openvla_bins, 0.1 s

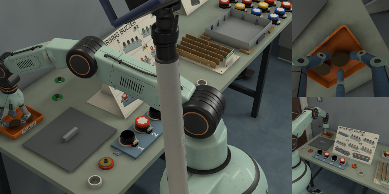R -490 86 1747, -6 76 65, -96 -23 18, 47, tips 0 -32 147, 27 16 146, -27 16 147. Base. Camera 1996, 1 -78 -62

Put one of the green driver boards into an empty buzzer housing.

128 128 128 128 128 128 91 128 128 128 128 128 128 128 128 128 128 128 128
